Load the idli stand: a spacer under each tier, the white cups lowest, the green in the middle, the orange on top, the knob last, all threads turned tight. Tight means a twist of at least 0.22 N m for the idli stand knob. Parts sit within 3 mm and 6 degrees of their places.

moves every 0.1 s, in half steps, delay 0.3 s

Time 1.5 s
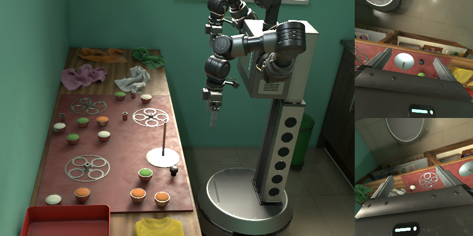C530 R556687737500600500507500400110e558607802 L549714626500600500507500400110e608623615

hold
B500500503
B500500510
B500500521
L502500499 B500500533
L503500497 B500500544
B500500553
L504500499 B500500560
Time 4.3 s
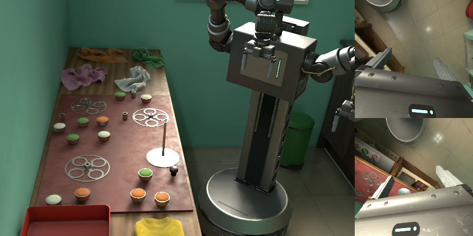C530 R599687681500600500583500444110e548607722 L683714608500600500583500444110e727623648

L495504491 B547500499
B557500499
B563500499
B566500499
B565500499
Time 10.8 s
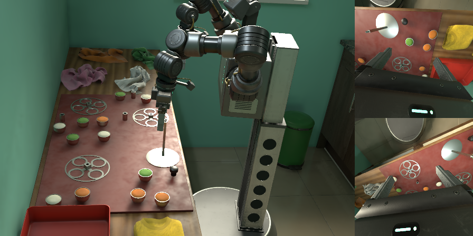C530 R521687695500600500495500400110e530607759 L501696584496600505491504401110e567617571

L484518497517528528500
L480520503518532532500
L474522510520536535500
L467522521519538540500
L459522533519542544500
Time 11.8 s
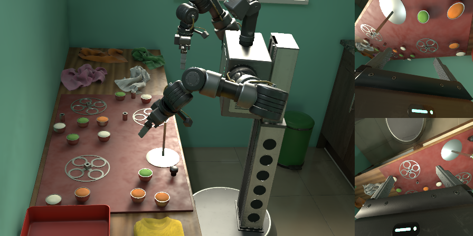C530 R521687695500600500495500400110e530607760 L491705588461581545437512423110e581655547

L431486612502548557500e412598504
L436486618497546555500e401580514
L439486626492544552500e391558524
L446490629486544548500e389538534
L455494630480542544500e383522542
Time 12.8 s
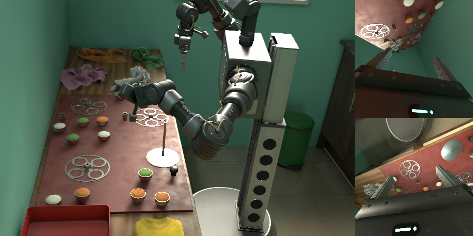C530 R521687695500600500495500400110e530607759 L463703640460549578418443493110e538692552

L484508581449534541500e421424568
L485506568447532541500e434412570
L483502551447530541500e447408569
L483500534445528540500e461404566
L482496520444524538500e470406567
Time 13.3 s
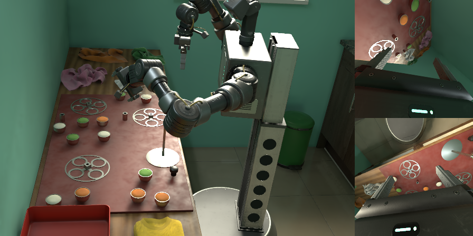C530 R521687695500600500495500400110e530607759 L457705666464565567449426544110e512675571

L477492507445522536500e482404565
L474488493446518533500e491410561
L471484481448516532500e502412555
L473478474450512532500e506420551
L475474467453508528500e511428547
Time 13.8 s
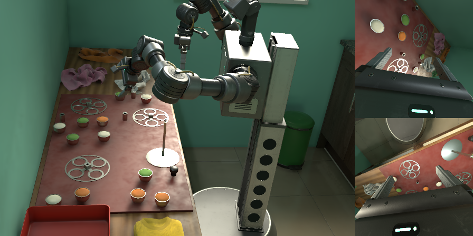C530 R521687695500600500495500400110e530607759 L452705672453577543485445582110e506652586

L476472464458506524500e514436542
L477472466463504520500e514444537
L479472467468502516500e515450533
L485474471473502514500e512462527
L488476475477502513500e512470521
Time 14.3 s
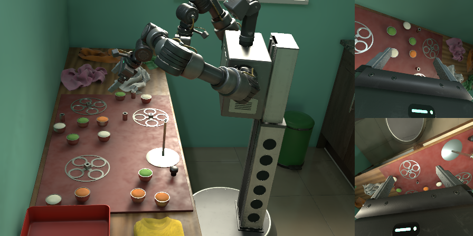C530 R521687695500600500495500400110e530607759 L446700666438576519501476597110e508638595

L491484482484500508500e508478516
L494490489491500504500
L499494496496500501500
hold
hold
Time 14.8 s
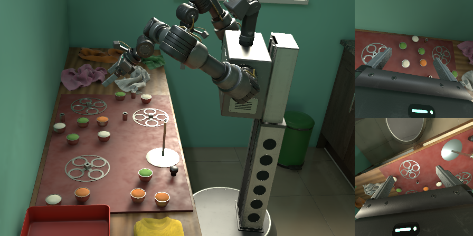C530 R521687695500600500495500400110e530607759 L442694659430571504504499600110e511629602

hold
R500500500500524500460
R500500500500550500460
R500500500500578500460
R500500500500594500460
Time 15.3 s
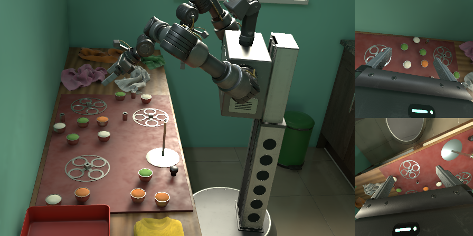C530 R521687695500600500495500400110e530607759 L442693659429571503505500600110e511628602

R500500500500604500460
R502500499500606500463
R501500502500606500500e497504499
R501500502500604500500e505496502
R501500502500606500500 L500500500
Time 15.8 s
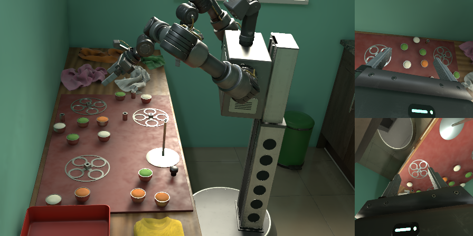C530 R521687695500600500431500428070e526610759 L442693659430571503505500600110e511628602

R500500500500600500500e498500501
R490506502498570501500e500498506
R475514507496538500500e496502517
R454530513490518502500
R431544522486518503500
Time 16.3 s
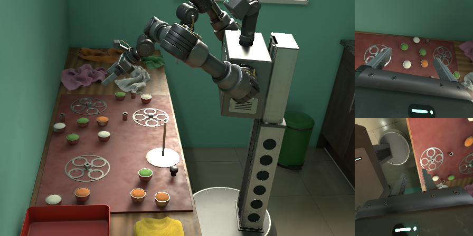C530 R521687695500600500400500497042e526611759 L442693659429571503505500600110e511628602

R412556527482522504500
R402560530480526503500
R398562530479526506500
R396562531479526508500 L501500502
R398562530480526510500 L504510509500502500500
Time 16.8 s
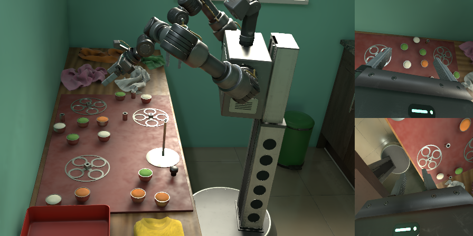C530 R508695698498600492402500522042e519616767 L442693659429571503505500600110e511628602

R398562530480526510500 L507524519500504500500
R396562531480526510500e469562553 L512550536500510500500
R394562531481526512500 L514570555500514500500
R394562531482528513500 L519588568500518500500
R394562531482528513500 L522596575500518500460
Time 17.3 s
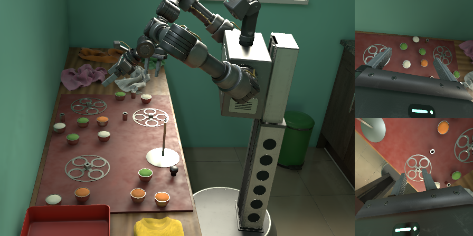C530 R481711706488596475411500545042e506635784 L443696661430571505506500600110e509630603

R396560531483526513500 L523598577500518500460e452548554
R395560533484526515500 L525600576500520500460e452556561
R395560533485528516500 L525600576500520500460e455562556
R393558534485528516500 L525600576500520500463e455570556
R392558532485526516500 L523600577500520500500e458576554
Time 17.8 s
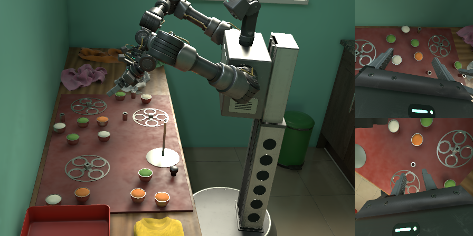C530 R456727714473590466423501563042e500651793 L448718678431571514521500598087e497641615

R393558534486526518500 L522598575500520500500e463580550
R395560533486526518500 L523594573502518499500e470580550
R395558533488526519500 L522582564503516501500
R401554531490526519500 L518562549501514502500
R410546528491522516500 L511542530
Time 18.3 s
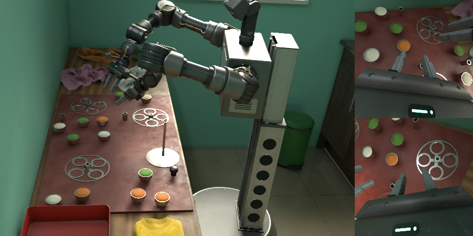C530 R431741723454581464439500579042e496668797 L453742696434571525536500593043e488660628

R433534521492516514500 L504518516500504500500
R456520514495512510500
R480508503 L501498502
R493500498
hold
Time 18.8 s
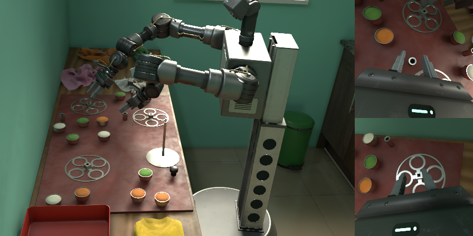C530 R411753730439572468454500589042e494682794 L456754705436571531543500590043e486668633

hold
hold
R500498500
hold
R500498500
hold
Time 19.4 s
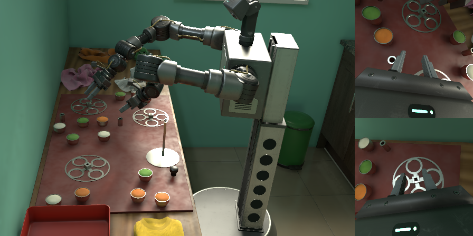C530 R409754730437571469455500590042e494682794 L456754705436571531544500590043e486668633

hold
R500498500 L498500490
L495498476
L487496456
L482496441
L482506441
L488520451
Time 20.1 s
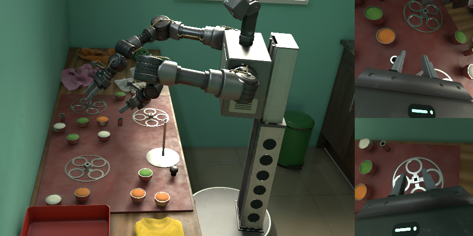C530 R409754730437571469455500590042e494682794 L455753701436571531544500590043e486668628

L494538472e502532467
L498550488e498538488
L499546498
L500536500
hold
